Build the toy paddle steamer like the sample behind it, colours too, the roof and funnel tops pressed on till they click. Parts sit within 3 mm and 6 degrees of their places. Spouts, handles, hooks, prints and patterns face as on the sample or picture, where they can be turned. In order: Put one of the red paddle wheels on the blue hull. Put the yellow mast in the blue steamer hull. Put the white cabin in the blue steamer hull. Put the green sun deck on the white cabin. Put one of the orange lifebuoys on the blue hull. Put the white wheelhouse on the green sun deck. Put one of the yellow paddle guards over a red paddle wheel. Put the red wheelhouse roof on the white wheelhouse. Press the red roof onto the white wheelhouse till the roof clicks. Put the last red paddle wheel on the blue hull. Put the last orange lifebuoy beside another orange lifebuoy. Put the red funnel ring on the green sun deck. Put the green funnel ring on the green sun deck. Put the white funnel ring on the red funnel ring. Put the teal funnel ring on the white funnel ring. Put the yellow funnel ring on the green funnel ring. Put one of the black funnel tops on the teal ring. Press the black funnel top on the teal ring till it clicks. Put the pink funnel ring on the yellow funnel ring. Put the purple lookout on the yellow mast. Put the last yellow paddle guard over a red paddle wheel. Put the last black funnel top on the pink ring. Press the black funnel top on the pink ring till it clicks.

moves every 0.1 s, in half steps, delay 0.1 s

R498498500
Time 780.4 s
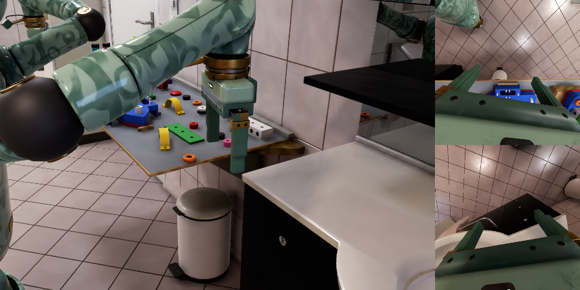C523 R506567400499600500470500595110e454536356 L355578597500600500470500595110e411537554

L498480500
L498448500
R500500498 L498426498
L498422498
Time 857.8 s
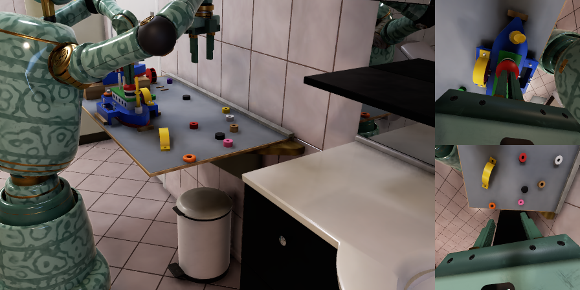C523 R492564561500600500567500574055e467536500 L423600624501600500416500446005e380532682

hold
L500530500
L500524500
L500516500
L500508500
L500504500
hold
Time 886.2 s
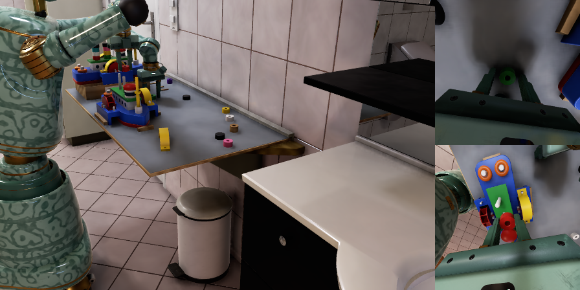C523 R412591646501600500585500552029e438529580 L433635690499600500416500445050e375560730

R479500511500498500500
hold
hold
hold
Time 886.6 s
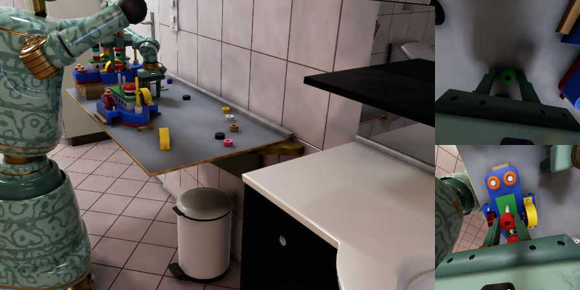C523 R408591648501600499585500553029e437529583 L433634690500600500416500445050e375560730

hold
hold
R500508498
R498518498
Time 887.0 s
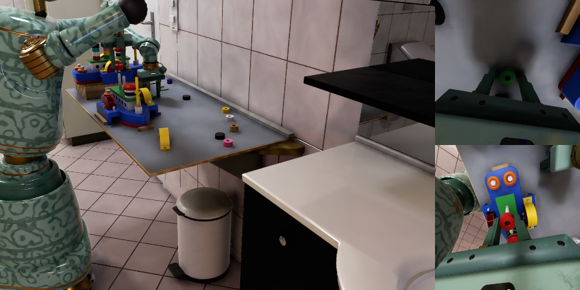C523 R408591648500600500585500553029e437529583 L433634690500600500416500445050e375560730

R498520498
R498518498
R500518498
R500522500
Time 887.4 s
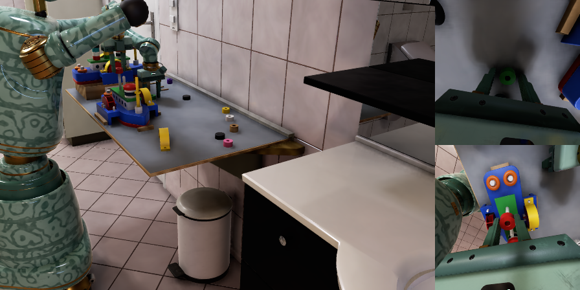C523 R408596648500600500585500553029e438531583 L433634690500600500416500445050e375560730

R500532500
R498542500
R498550498
R498550498
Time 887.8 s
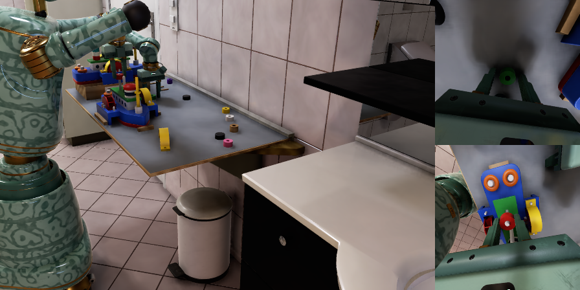C523 R408604648501600499585500553029e440536585 L433634690500600500416500445050e375560730

R498540500
R498528500
R498514500
hold
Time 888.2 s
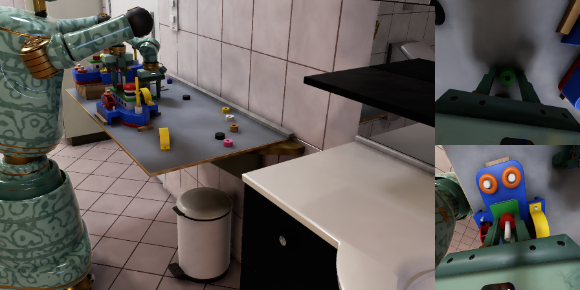C523 R408612648501600499585500553029e441540586 L433634690500600500416500445050e375560730

hold
hold
hold
hold
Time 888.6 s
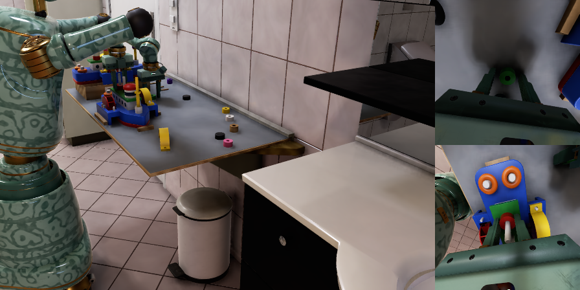C523 R408612648501600499585500553029e441540586 L433634690500600500416500445050e375560730

hold
hold
hold
hold
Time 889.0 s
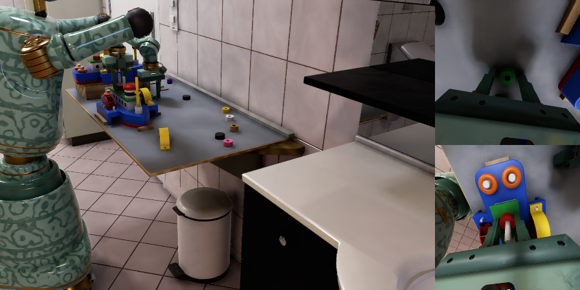C523 R408612648501600499585500553029e441540586 L433634690500600500416500445050e375560730

hold
hold
hold
hold
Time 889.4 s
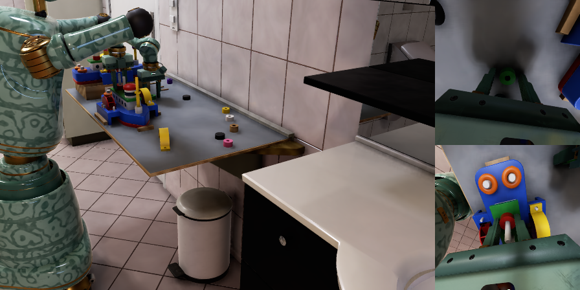C523 R408612648501600499585500553029e441540586 L433634690500600500416500445050e375560730

hold
R500500498500500500521 L498498500500500500478
hold
hold
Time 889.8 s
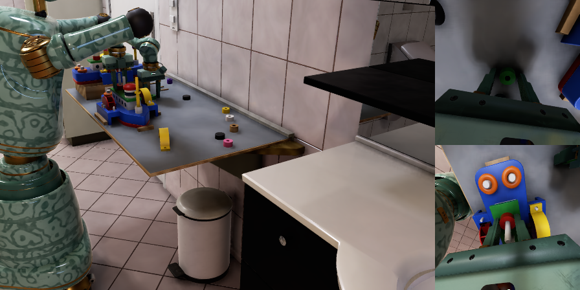C523 R408612648501600499585500553050e441540586 L432634690499600500416500445031e375560730

R498498500
R498492500
R500474500
R505452495500502500500
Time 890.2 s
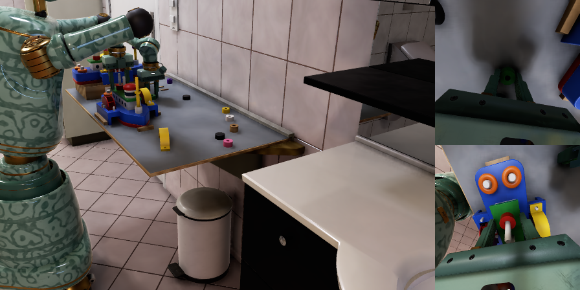C523 R408611648501600499585500553050e441539586 L432634690499600500416500445031e375560730

R516428488502506502500
R533420475504514501500
R555434462507522503500
R574462453507528503500 L500494498
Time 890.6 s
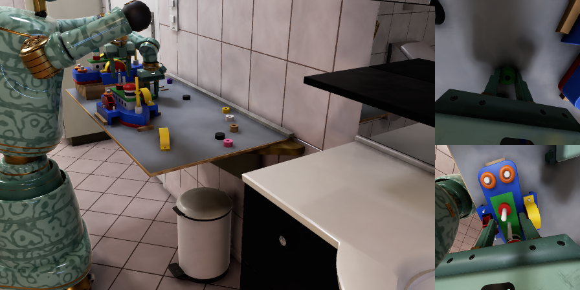C523 R413596644500600502588499547050e441532575 L432634690500600500416500445031e375560730

R588490449508532503500 L499476496
R592510450508534503500 L497452490
R592522454508534503500 L490428473
R593526460508534501500 L483416452
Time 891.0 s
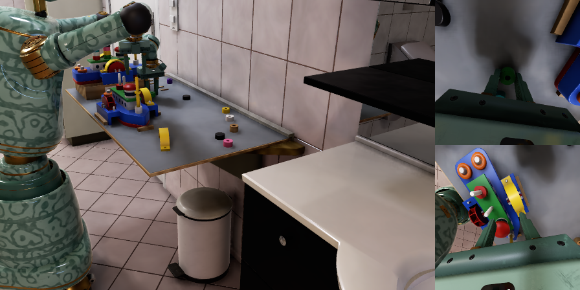C523 R432595634498600508597500525050e444536556 L432628689500600500416500445031e374555730

R596530464510534501500 L476418435
R596534468510534501500 L473426425
R599534472510534499500 L473430421
R600534478510534497500 L472430419
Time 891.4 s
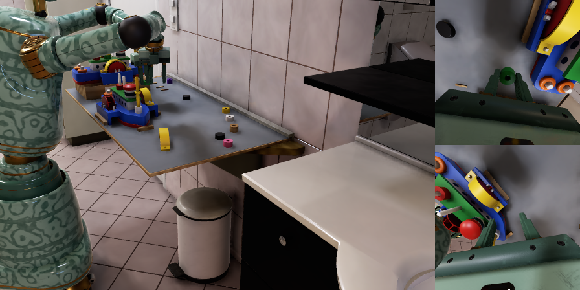C523 R452602627499599516600501500050e445544545 L427611675500600500416500445031e377546725

R600534482510536497500 L470430419
R603534485510536497500 L470432417
R604532491510534497500 L470438415500502500500
R603532497512534496500 L471450413
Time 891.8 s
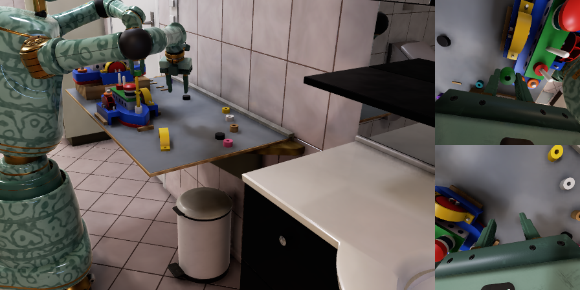C523 R474609623506597522597500475050e446551543 L421597658500600500416500445031e381537716

R603532501511534494500 L469470413
R606532503509532493500 L473486421
R606532509509532493500 L479494440
R601532514509532493500 L486496462
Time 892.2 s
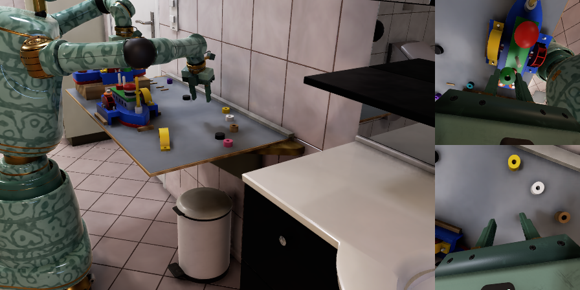C523 R496617622514596526588500452050e448558550 L416591641500600501416500446031e387535706

R593528517507530493500
R579524517505526493500
R559516514505518495500 L498500500
R536508511503512495500
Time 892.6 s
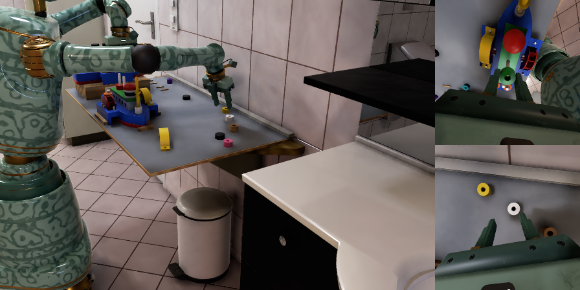C523 R514623624523594526576499435050e449564562 L415591637499600500416500446031e387535704

R515502508
R503498506502502498500
R498498502
hold
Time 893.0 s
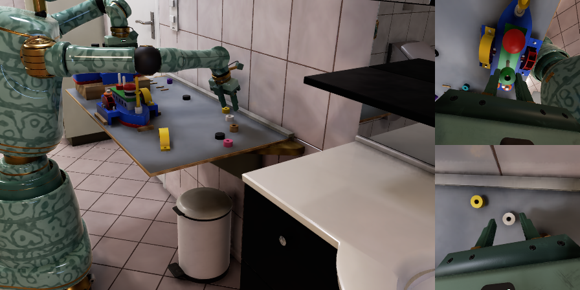C523 R518623625525593527574499432050e449565564 L414591637499600500416500446031e387535704

R500500500
R500512502 L498506500
R500528500 L498516500
R500536498 L498522500
